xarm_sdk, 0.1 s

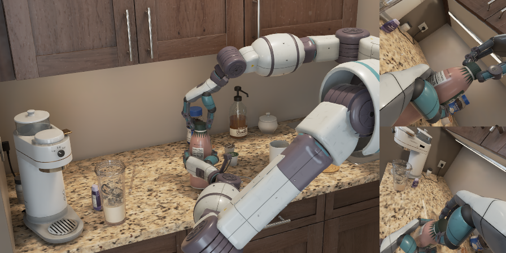R 618 380 241, 0 0 -100, 64 77 0, 34, tips 20 25 153, 31 79 155, 6 80 155. L 640 356 116, 84 -55 2, -55 -84 0, 39, tips 21 -30 151, 30 -95 152, 6 -85 152. Camera -915 1001 867, 87 -33 -36, -37 -93 -4
right.set_servo_cartesian([617.7, 379.9, 240.5, -179.9, 0.0, 139.9])
right.set_gripper_position(240)
right.move_thumb(20.0, 25.3, 153.2)
right.move_index(30.8, 78.9, 154.7)
right.move_middle(6.0, 79.6, 154.7)
left.set_servo_cartesian([639.9, 356.3, 116.3, 13.2, -88.8, 133.4])
left.set_gripper_position(280)
left.move_thumb(21.4, -30.3, 150.7)
left.move_index(30.1, -94.7, 152.3)
left.move_middle(6.0, -85.1, 152.1)

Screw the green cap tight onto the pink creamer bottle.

right.set_servo_cartesian([620.1, 380.8, 238.5, -180.5, 0.4, 116.4])
right.set_gripper_position(133)
right.move_thumb(25.3, 70.0, 138.2)
right.move_index(29.2, 50.4, 142.8)
right.move_middle(6.3, 63.6, 148.6)
left.set_servo_cartesian([646.3, 364.6, 116.1, 47.9, -89.2, 116.3])
left.set_gripper_position(176)
left.move_thumb(26.6, -68.2, 138.9)
left.move_index(29.0, -68.3, 148.0)
left.move_middle(6.1, -76.3, 148.6)
